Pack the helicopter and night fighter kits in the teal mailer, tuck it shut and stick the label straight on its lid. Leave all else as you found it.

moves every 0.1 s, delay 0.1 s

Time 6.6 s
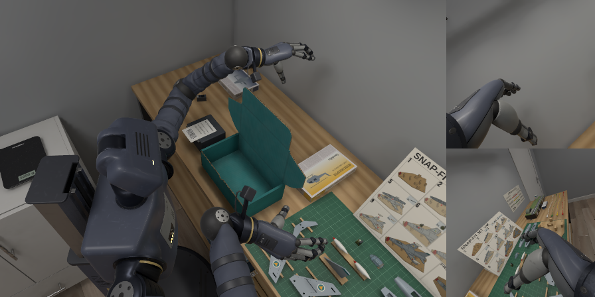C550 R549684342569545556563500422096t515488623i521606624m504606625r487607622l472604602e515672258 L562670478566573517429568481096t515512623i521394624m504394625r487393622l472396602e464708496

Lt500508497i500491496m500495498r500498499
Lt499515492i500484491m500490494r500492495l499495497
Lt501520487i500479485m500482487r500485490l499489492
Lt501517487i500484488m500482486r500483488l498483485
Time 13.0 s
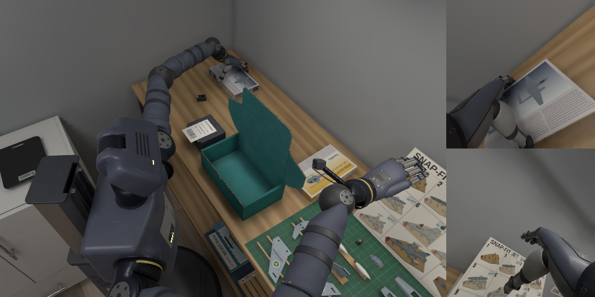C550 R605670366561573530565432533096t515488623i521606624m504606625r487607622l472604602e518661275 L511750570497600498414497448096t515532611i521375611m504375613r487375610l472383593e442696498

Lt500497502m500505504r500506504l500505504
Lt500498500i500503501m500500499l500499500
Lt500490505i500507505m500502500r500502501
Lt500481509i500512506m500504500r500503501
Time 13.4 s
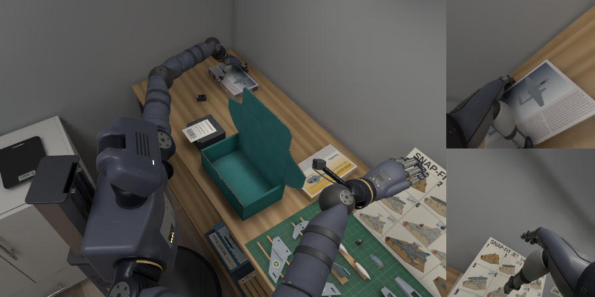C550 R605670366561573530565432533096t515488623i521606624m504606625r487607622l472604602e518661275 L511750570497600499414497448096t515530612i521378612m504379616r487379613l472387596e442696498

Lt500478511i500512506m500506502
Lm500507502r500504502
Lt500480509i499512506l499500500
Lt500480508i499513506m500507503
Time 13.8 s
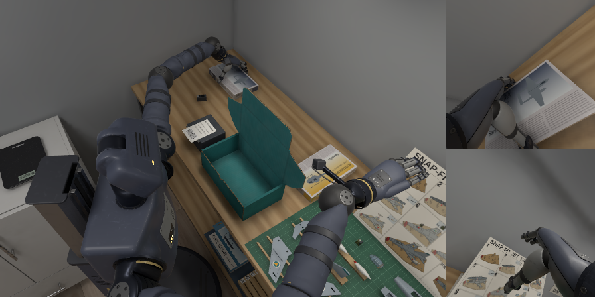C550 R605670366561573530565432533096t515488623i521606624m504606625r487607622l472604602e518661275 L511750570497600498414496448096t515527615i521380614m504380616r487380613l472387596e442696498

hold
Lr501504502l500499499
R500497500 L500499501
R500493500500500501500 L500495501
R500488501499500502500 L501484497
R499485500 L502468491501500498500
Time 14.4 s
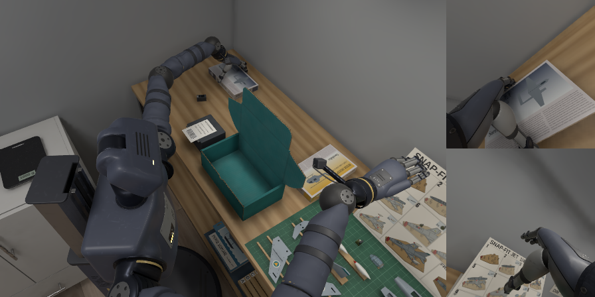C550 R605669366561573530566432533096t515488623i521606624m504606625r487607622l472604602e518660275 L511749570497600498414496449096t516526616i521380615m504380617r487380614l472389598e442696498

R499481499 L504457483502501496500
R499476498 L507452476503502495500t498481507i500512505r500505502
R500476498 L511452471502503495500
R500480499 L513455469502504495500
